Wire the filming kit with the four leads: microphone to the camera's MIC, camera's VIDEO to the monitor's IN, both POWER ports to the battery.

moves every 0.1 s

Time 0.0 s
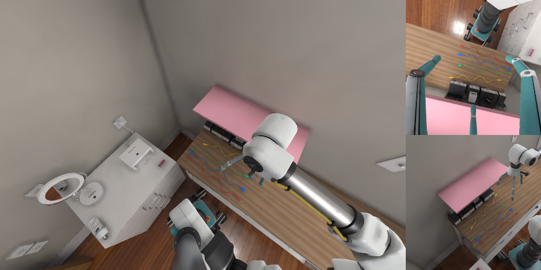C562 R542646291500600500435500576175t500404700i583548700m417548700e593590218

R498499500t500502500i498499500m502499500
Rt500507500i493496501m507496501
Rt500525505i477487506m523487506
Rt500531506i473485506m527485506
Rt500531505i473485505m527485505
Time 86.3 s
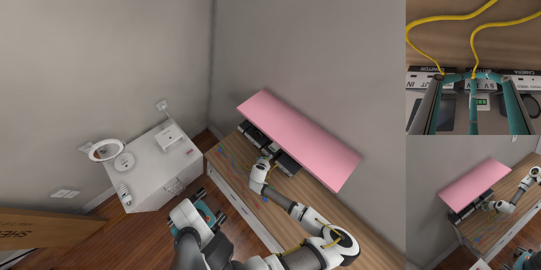C562 R616741330555566551466462586010t500490699i508507699m489507700e619657222

hold
hold
R502499502501501499500
hold
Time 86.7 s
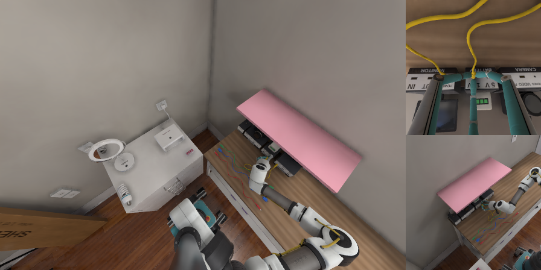C562 R616741330555566551468460586011t500490699i510506699m489507700e619658222

hold
hold
R499499500497496497500
R496499499494493494500
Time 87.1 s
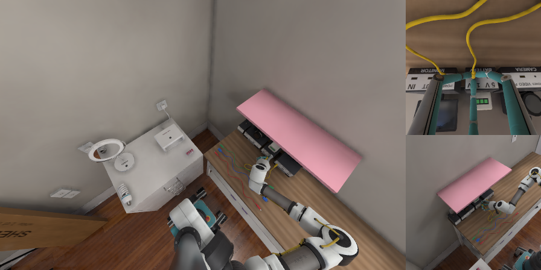C562 R616741330556566551468460586011t500490699i510506699m489507700e619658222

R496499498
hold
R497499499
R497499499499499499500
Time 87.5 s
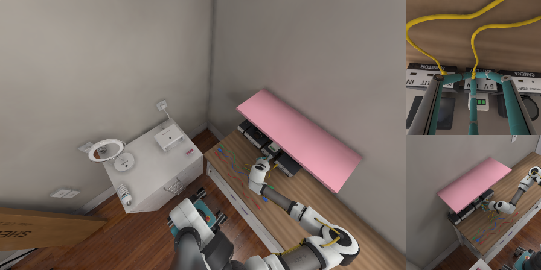C562 R615741330556565551462466586010t500490699i509507700m489507700e618656222

hold
R499498500
hold
hold
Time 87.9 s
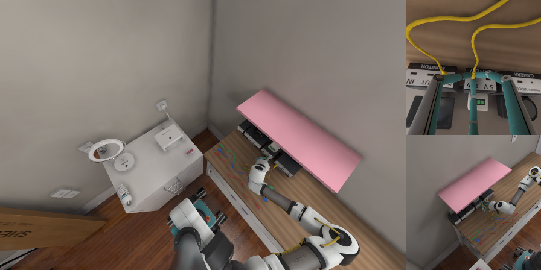C562 R615741330556565551461467586010t500490699i509507700m489507700e618656223

hold
hold
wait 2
R496499498500501500500
R493500496500503500500
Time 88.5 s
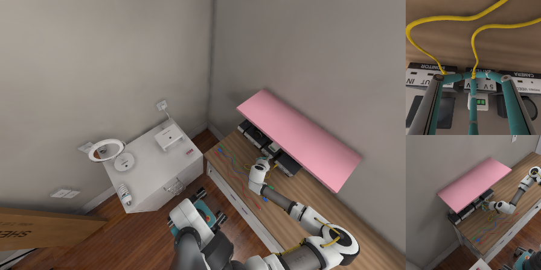C562 R615741330556565551461467586010t500490699i509507700m489507700e618656223

R489503494499506501500
R487506493497510502500
R488510495497513502500
R490512496496514502500e491508525
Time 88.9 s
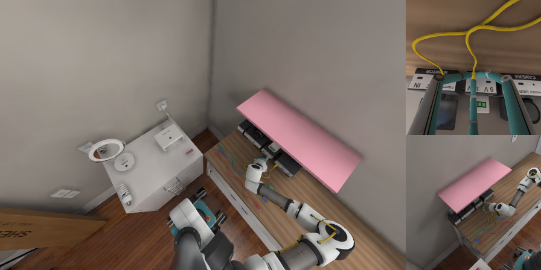C562 R612743327559567544469468590010t500490699i509507700m489507700e617658227

R493513498497512501500
R496511499498508501500
hold
R498503500500502500500
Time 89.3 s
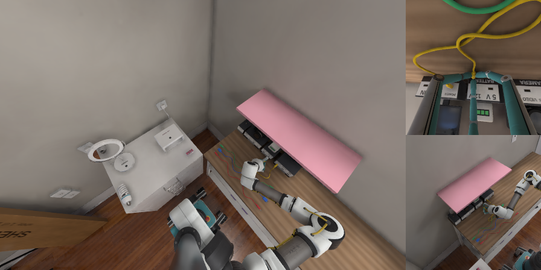C562 R611747326563569536479470593010t500490699i509507700m489507700e615660232

R499500500500501500500
hold
hold
hold
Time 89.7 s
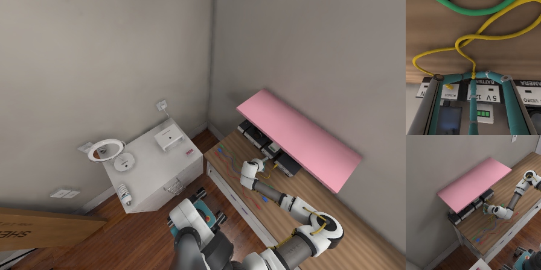C562 R611747326563569535481470593010t500490699i509507700m489507700e614661232

Rt500492500i503502500m490505500
Rt500490500i505503500
Rt500491499i507504500
Rt500497500i504502500
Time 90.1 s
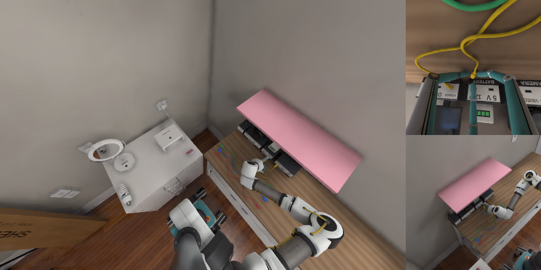C562 R611747326563569535481470593028t500480699i514509699m479512700e614661232

Rt500503500i500499500
Rt500504501i497497501
Rt500504500i496496501
Rt500502500i495495501
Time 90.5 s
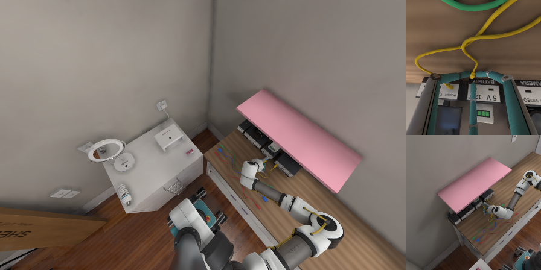C562 R611747326563569535481470593022t500485699i511507700m479512700e614661232

Rt500501500i498498500
Ri501501499
Ri504503498
Ri504504498
